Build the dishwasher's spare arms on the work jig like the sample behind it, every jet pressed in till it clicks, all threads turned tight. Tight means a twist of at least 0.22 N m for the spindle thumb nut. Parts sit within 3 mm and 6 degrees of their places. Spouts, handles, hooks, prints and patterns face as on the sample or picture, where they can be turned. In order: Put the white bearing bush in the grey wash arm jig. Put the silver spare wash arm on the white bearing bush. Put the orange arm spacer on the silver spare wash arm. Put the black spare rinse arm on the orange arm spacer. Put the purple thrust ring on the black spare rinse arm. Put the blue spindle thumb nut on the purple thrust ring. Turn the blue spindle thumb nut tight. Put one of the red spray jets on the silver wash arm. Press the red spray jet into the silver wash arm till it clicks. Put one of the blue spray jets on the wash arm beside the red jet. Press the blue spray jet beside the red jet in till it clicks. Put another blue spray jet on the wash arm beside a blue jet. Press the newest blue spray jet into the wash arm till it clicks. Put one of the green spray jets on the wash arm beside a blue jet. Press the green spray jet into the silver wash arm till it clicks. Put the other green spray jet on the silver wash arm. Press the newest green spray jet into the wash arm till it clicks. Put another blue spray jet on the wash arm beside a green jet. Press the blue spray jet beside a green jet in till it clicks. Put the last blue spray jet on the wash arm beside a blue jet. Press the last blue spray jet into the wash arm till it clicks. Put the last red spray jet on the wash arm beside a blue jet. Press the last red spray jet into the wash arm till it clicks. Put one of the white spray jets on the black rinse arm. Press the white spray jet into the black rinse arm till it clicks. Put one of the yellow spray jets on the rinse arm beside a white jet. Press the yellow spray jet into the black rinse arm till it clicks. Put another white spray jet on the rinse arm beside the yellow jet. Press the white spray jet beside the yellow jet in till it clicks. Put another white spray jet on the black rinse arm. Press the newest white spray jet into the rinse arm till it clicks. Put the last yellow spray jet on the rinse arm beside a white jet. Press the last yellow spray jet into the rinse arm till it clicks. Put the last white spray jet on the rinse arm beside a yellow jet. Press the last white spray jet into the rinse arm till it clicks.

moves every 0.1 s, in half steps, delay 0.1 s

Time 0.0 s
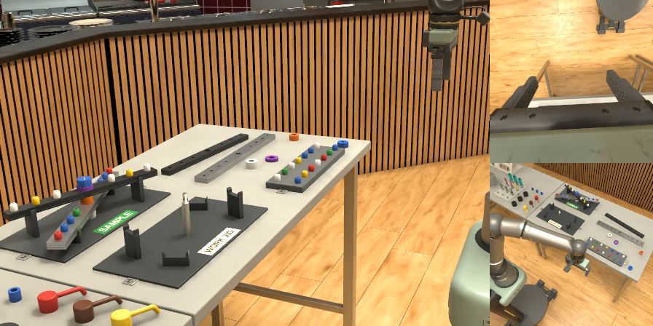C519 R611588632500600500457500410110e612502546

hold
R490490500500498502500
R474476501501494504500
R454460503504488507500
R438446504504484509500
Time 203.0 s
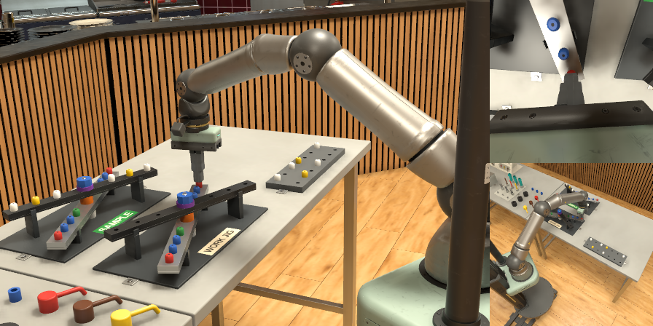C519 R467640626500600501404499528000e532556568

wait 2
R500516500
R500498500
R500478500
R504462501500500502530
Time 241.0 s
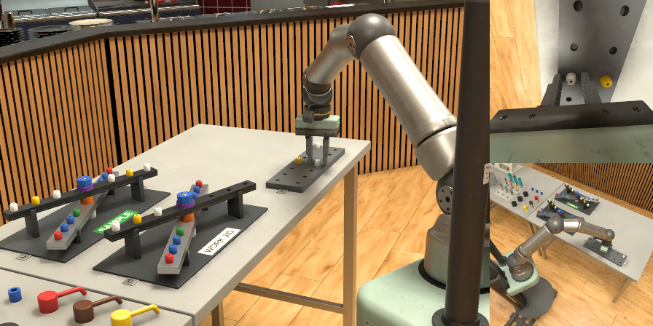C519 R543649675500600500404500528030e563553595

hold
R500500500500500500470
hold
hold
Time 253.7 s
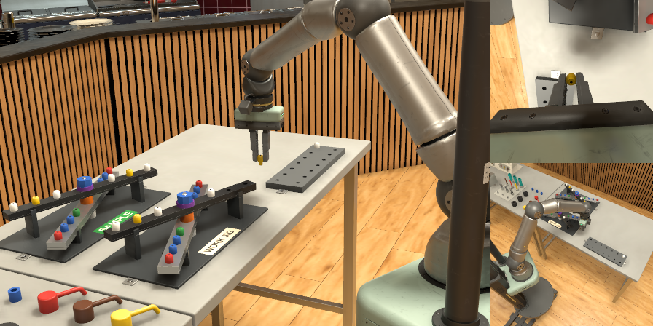C519 R501629626500600500404500528015e554535563

R452478412
R452478412
R454482413
R457494419
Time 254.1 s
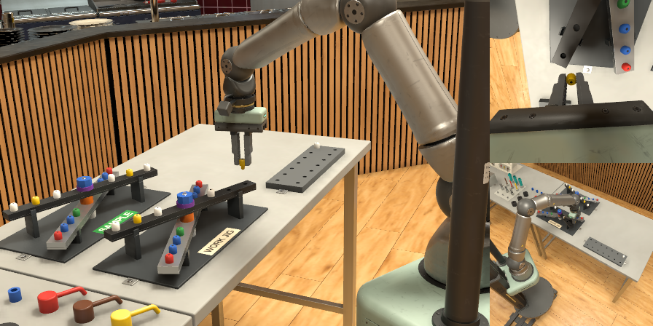C519 R490625606500600500404500528015e555532553

R461510428
R475526456
R490536482
R497526495
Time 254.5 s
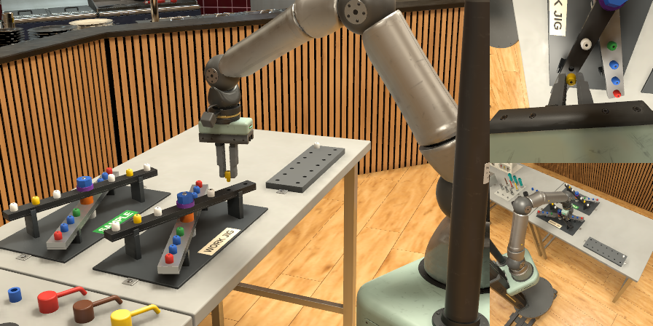C519 R486630598500600500404500528015e552532550

hold
hold
hold
R500502502
hold
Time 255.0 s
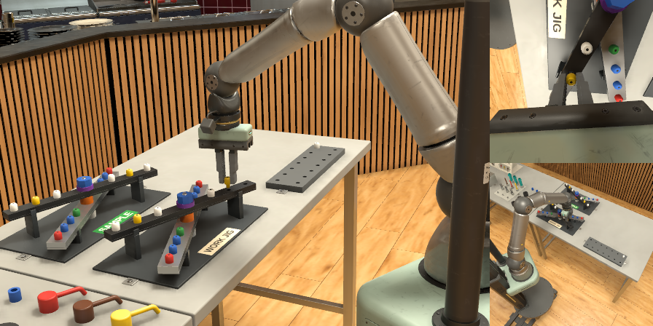C519 R486631598500600500404500528015e552533550

R500506502
R500510500
R500512500
R500510500
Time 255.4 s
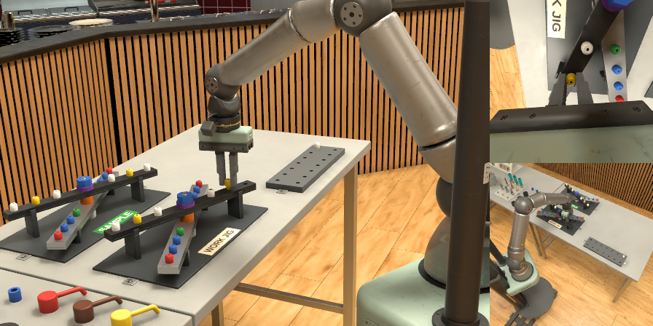C519 R486633598500600500404500528015e551533551

hold
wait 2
R500502500
R500504500500500500510
R500504500
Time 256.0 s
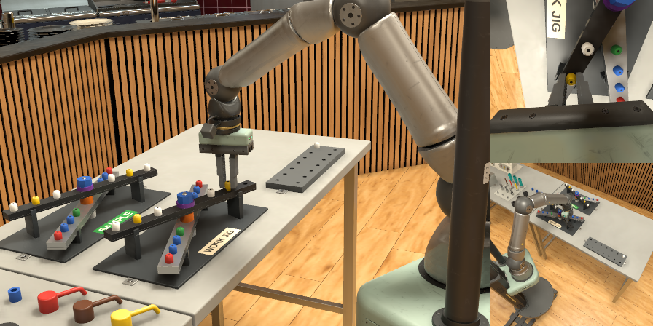C519 R486634598500600500404500528015e551533551

hold
hold
hold
R500490500
R500482500
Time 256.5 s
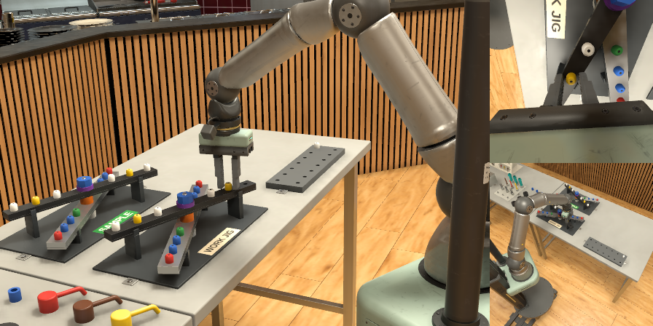C519 R486633598500600500404500528025e551533551

R500482498
R500486498
hold
hold
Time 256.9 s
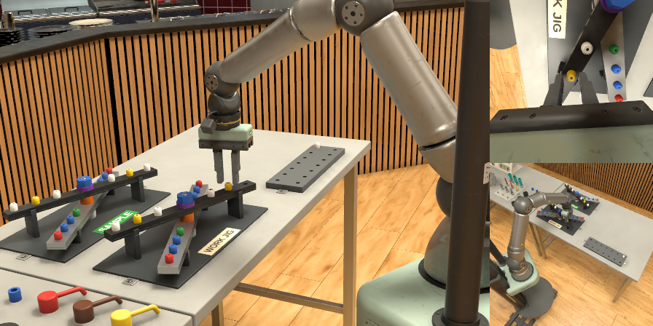C519 R486630598500600500404500528025e552532550

R500500500500500500475
hold
R500502500
hold
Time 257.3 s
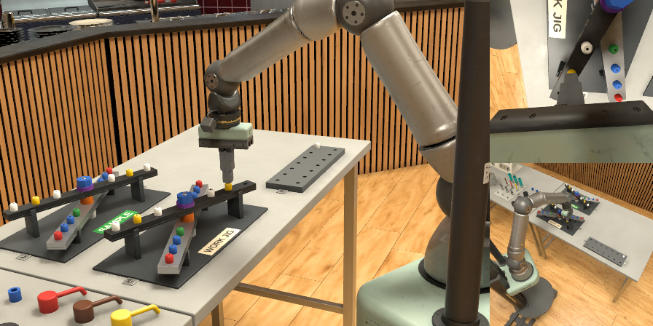C519 R486630598500600500404500528000e552532550

R500502500
R500508500
R500516500
R500522500
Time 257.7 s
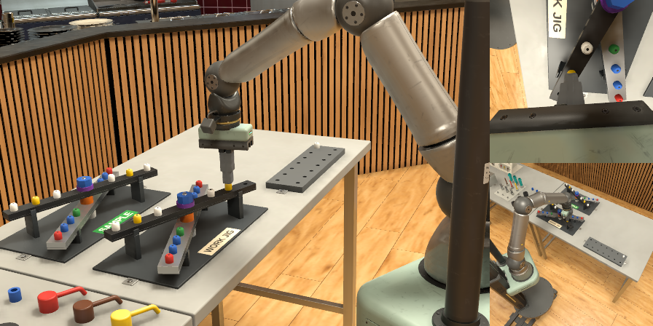C519 R486631598500600500404500528000e552533550

R500528500
R500532500
R500534500
hold
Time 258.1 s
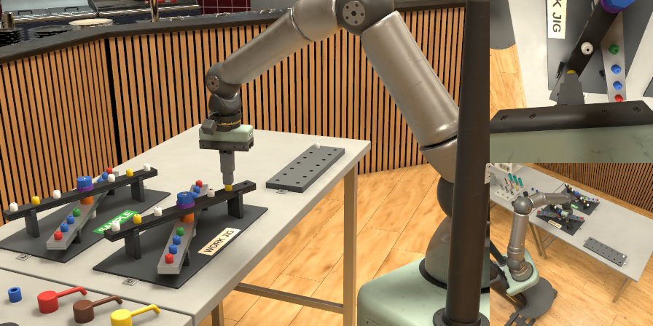C519 R486631598499600500404499528000e552533550

hold
R500516500
R500496500
R500478500
R503462505502500500530
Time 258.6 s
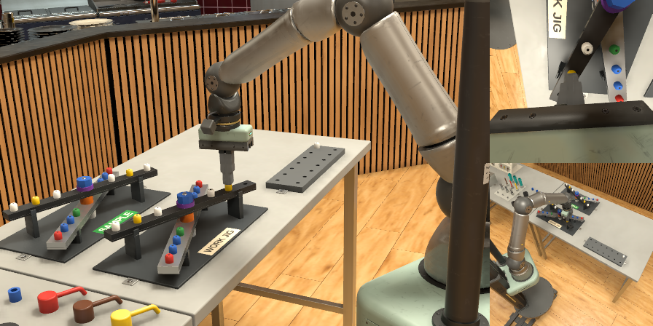C519 R486629598500600500404500528000e552532550

R516476531
R530498559502500500500
R541510582504500499500
R546510589506500499500
